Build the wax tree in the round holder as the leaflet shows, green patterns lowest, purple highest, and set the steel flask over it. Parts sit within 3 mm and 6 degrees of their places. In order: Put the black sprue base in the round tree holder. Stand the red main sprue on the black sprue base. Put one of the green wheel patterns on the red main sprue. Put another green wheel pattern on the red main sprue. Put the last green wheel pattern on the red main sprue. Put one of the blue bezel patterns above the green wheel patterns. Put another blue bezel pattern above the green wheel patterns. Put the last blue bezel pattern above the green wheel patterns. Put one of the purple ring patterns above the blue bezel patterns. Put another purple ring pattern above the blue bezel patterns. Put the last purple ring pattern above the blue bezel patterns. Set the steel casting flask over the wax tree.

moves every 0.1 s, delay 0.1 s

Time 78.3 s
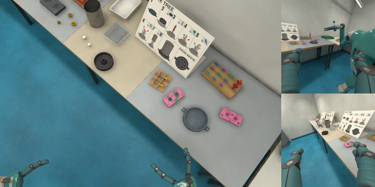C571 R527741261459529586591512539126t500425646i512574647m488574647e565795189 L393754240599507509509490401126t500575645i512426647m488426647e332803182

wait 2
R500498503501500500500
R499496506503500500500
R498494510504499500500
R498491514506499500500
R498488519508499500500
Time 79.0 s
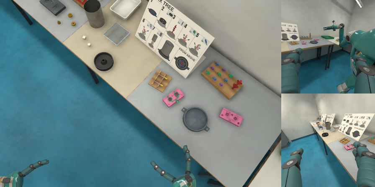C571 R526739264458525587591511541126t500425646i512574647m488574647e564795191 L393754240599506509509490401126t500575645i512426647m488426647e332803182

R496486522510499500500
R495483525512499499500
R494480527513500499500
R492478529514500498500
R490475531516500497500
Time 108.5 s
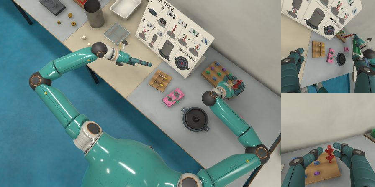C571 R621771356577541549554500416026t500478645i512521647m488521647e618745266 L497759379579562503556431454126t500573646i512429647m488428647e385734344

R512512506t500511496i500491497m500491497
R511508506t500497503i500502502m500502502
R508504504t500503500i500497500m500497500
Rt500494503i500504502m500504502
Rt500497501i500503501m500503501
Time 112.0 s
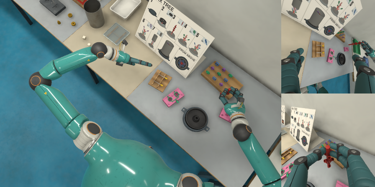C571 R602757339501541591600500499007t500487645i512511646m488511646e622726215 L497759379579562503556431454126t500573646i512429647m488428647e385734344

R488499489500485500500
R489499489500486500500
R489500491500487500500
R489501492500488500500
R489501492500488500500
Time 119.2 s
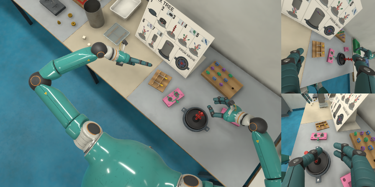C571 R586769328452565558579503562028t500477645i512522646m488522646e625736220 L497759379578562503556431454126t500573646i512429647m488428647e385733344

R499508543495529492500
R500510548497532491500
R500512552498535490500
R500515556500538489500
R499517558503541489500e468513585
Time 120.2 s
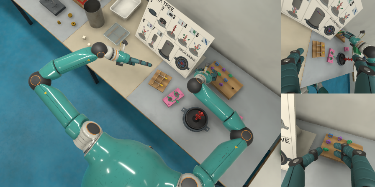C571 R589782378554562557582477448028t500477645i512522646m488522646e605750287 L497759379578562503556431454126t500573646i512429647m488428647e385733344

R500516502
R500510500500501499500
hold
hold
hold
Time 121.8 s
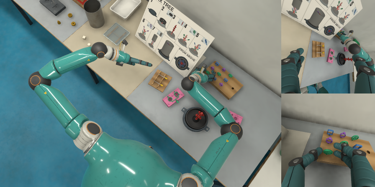C571 R593796383563558552575475438028t500477645i512522646m488522646e599756291 L497759379578562503556431454126t500573646i512429647m488428647e385733344

hold
hold
Rt500504500i500495500m500496500
Rt500501500i500499500m500500501
Rt500502499i500499499m500498499
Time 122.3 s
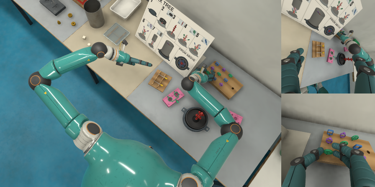C571 R593796382563558552575475438021t500480645i512517646m488519646e599756291 L497759379579562503556431454126t500573646i512429647m488428647e385733344

Rm500498499
Rt500503500i500498500m500496499
hold
hold
R500498500t500503499
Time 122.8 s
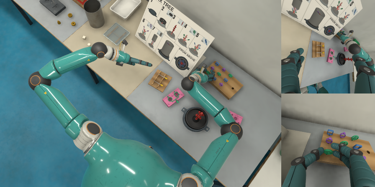C571 R593796383563557552575475438019t500481645i512515646m488519647e599756291 L497759379579562503556431454126t500573646i512429647m488428647e385733344

R499495500t500504499i500499500m500496499
R499489501
R499482501m500495499
R499476498502502503500i500499500
R498473495505507509500
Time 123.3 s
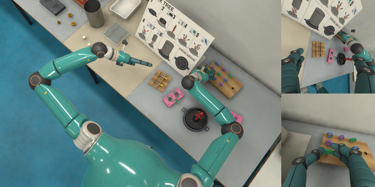C571 R593791383563557552574475438017t500482646i512514646m488519647e599753292 L497759379579562503556431454126t500573646i512429647m488428647e385733344

R496471487508514517500
R491469476512521526500t500504498i500499499m500494498e509486492
R487470465514527530500e512482489
R484471458513531531500e513475487
R482476455512533531500t500504499i500499500e513469485
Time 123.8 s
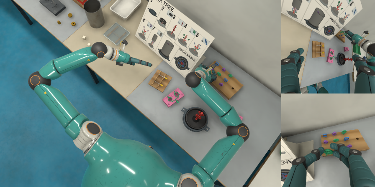C571 R590778375556568547560506420016t500482645i512512646m488519647e603746288 L497759379579562503556431454126t500573646i512429647m488428647e385733344

R481477452511535531500e513464482
R481480450508536530500e512463479
R480482449506538528500e511459476
R480484449505539526500e508457473 Le500500500
R480489450503540525500e508470474
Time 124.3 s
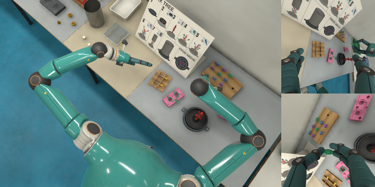C571 R578765347537587532481541411016t500482645i512511645m488519647e610728278 L497759379579562503556431454126t500573646i512429647m488428647e385733344

R481491451501542524500e508484478
R482495452499543523500e509494480
R483499455498543521500e509497480
R485504458496543519500e509498479
R487510463494543518500e509501479
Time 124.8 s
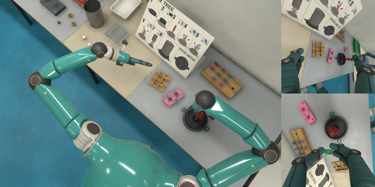C571 R568761321517597515413522456016t500482645i512511645m488519647e614719265 L497759379579562503556431454126t500573646i512429647m488428647e385733344

R489518468492543516500e509504480
R493527476490540513500
R498534485490535511500
R501537494492527508500
R503535500495518505500
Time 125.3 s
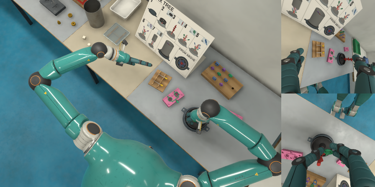C571 R563772305495600497404496527016t500482645i512511645m488519647e619722256 L497759379579562503556431454126t500573646i512429647m488428647e385733344

R505527504497510502500
R506518505
R504509504500501500500
hold
R500501501
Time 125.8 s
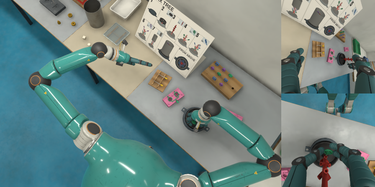C571 R565785306490599493411494544016t500482645i512511645m488519647e621728255 L497759379578562503556431454126t500573646i512429647m488428647e385733344

hold
R500500500
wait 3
R501500501501498501500
R503501502501496502500
R504502503501496502500
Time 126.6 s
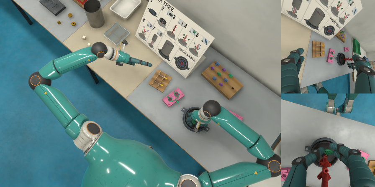C571 R565785306490599494410493543016t500482645i512511645m488519647e621729255 L497759379579562503556431454126t500573646i512429647m488428647e385733344

R503503503
R503504503
R503505503
R502504503
R502504503
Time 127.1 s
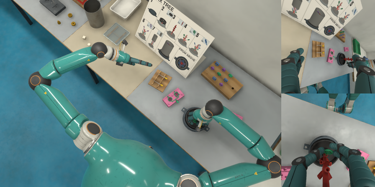C571 R566786308488599494409491540016t500482645i512511645m488519647e621730254 L497759379579562503556431454126t500573646i512429647m488428647e385733344

R502503503
hold
hold
Rt500503499
Rt500501500m500498500
Rt500499500m500501500
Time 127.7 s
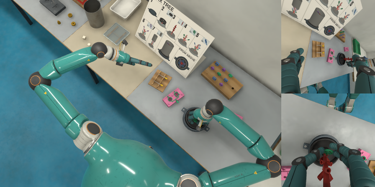C571 R567788309488599494409491540016t500482645i512511645m488519647e621730255 L497759379579562503556431454126t500573646i512429647m488428647e385733344

Rt500498500i500502500m500502500
Rt500497500i500504500m500503500
Rt500496500i500505500m500504500
Ri500505500
Ri500506501m500500499
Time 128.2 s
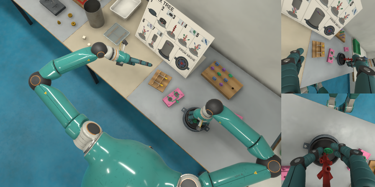C571 R567788309488599494409492540024t500478646i512515645m488523647e621730255 L497759379579562503556431454126t500573646i512429647m488428647e385733344

Ri500506501
hold
hold
R498493497
R495484494
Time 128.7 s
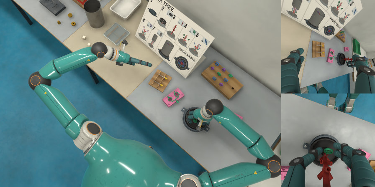C571 R567788309488599494409492540028t500477646i512521646m488522646e621730255 L497759379578562503556431454126t500573646i512429647m488428647e385733344

R494474494502497499500
R495466495503493498500
R498459500505483496500e495480501
R501454506507473493500
R506460515509464489500
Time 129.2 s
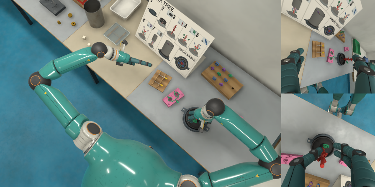C571 R565773307492600498404493528028t500477646i512521646m488522646e620724254 L497759379579562503556431454126t500573646i512429647m488428647e385733344

R511471523509459486500
R516483530507458484500
R519490535506457483500
R521497538504458481500e495501514
R523503540503458479500e494503515
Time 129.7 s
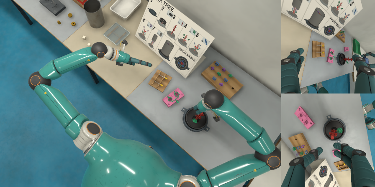C571 R573759323514598515416520450028t500477646i512521646m488522646e616720262 L497759379578562503556431454126t500573646i512429647m488428647e385733344

R524507543501458477500e495506515
R525511544499459476500e495506514
R525514545497460475500
R525517545496462473500
R526520545494463472500
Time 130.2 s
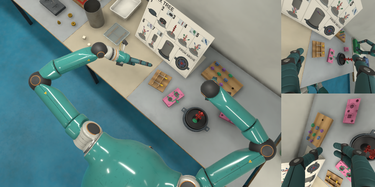C571 R587763346536588532486539409028t500477646i512521646m488522646e613722270 L497759379578562503556431454126t500573646i512429647m488428647e385733344

R526523544492464471500
R524525543490466469500
R522527541489468468500e490507517
R520528536488471470500
R516527528489475472500
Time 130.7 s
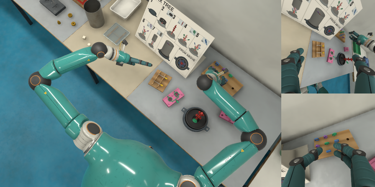C571 R600775369555570546557508418028t500477646i512521646m488522646e609727279 L497759379578562503556431454126t500573646i512429647m488428647e385733344

R511527520490480476500
R507526513492485481500
R504522506495491489500
R501516501498496496500
R500509500500499499500
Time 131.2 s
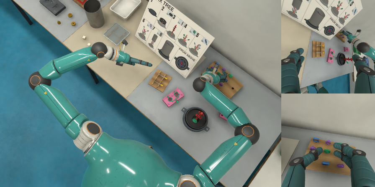C571 R605787377563558552575475438028t500477646i512521646m488522646e605733285 L497759379578562503556431454126t500573646i512429647m488428647e385733344

hold
R500501500
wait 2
R503506502
R506511504500501500500
R508514505
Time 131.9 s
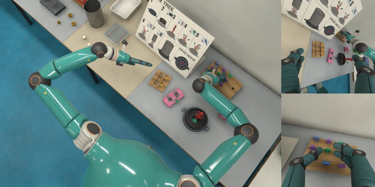C571 R605789377563557553575475438028t500477646i512521646m488522646e605734285 L497759379579562503556431454126t500573646i512429647m488428647e385733344

R507513506
R505512504
R504508503
R502504502
hold
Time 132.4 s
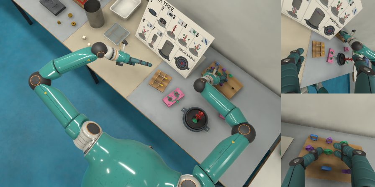C571 R608796380563557552574475438028t500477646i512521646m488522646e604739287 L497759379578562503556431454126t500573646i512429647m488428647e385733344

hold
hold
Rt500505500i500496500m500496500
hold
Rt500505500i500496500m500496500
Rt500505500i500496500m500499500
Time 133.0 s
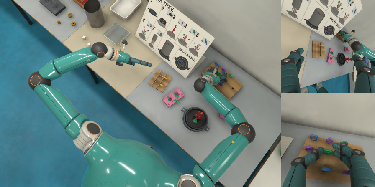C571 R609796380563557552574475438022t500480646i512519646m488520646e604739287 L497759379579562503556431454126t500573646i512429647m488428647e385733344

Rt500502499i500499500
Rt500504498i500499499m500497499
Rt500503498m500496499
Rt500504499i500498500m500495499
Ri500498500
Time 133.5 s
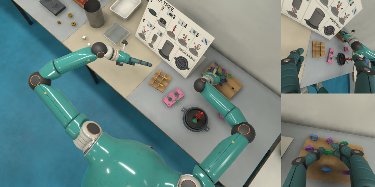C571 R609796380563557552574475438019t500482645i512516646m488520647e604739287 L497759379579562503556431454126t500573646i512429647m488428647e385733344

Rt500504499m500495499
R500498500
R500495500500500501500
R500489500
R500482500
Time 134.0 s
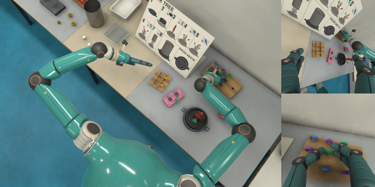C571 R609795380563558552574475438017t500483645i512515646m488520647e604738287 L497759379579562503556431454126t500573646i512429647m488428647e385733344

R499478498498499500500
R497475496495496500500
R490475488488492501500
R479478477480486503500
R469482466475481504500e505471484 Le500500500
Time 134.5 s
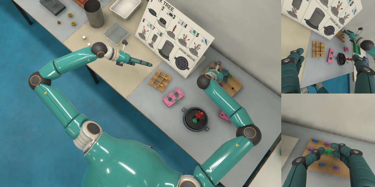C571 R606783376558565550580469448017t500483645i512514646m488520647e606731284 L497759379579562503556431454126t500573646i512429647m488428647e385733344

R463488460474478505500e505474483
R460492457474476506500
R459496455475475507500
R459497456477474508500
R460500455479473510500
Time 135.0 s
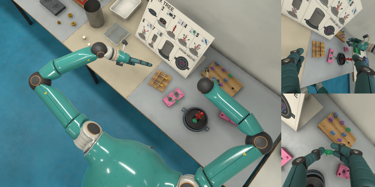C571 R585778354532589533594466502017t500483645i512514646m488520647e609719275 L497759379579562503556431454126t500573646i512429647m488428647e385733344

R465501457482474510500
R471504460484475510500e507498487
R479508465487478510500
R488512471491484508500
R496514479494490505500
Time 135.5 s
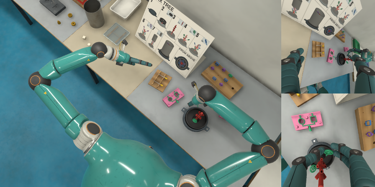C571 R569780333505599515586489549017t500483645i512514646m488520647e613718267 L497759379579562503556431454126t500573646i512429647m488428647e385733344

R500510487497495503500
R501507493
hold
R500501499499500500500m500494498
hold
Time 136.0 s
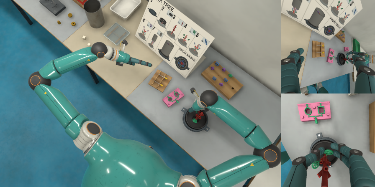C571 R568784327500599511583494555017t500483645i512514646m488520647e616721264 L497759379579562503556431454126t500573646i512429647m488428647e385733344

hold
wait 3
R500502500
R500504499500499498500
R500505499500498497500
R500505498
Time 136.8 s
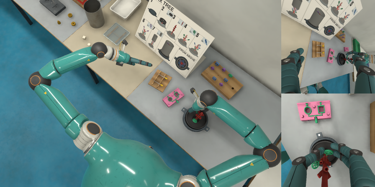C571 R569785327501599510583493556017t500483645i512514646m488519647e616721264 L497759379578562503556431454126t500573646i512429647m488428647e385733344

R501505497500499499500
R502505496
R502504496
R501504496
R501504497
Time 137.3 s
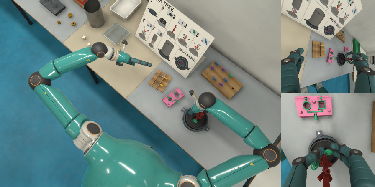C571 R569787326503599510581492557017t500483645i512514646m488519647e616722264 L497759379579562503556431454126t500573646i512429647m488428647e385733344

R501503497
hold
hold
hold
hold
hold
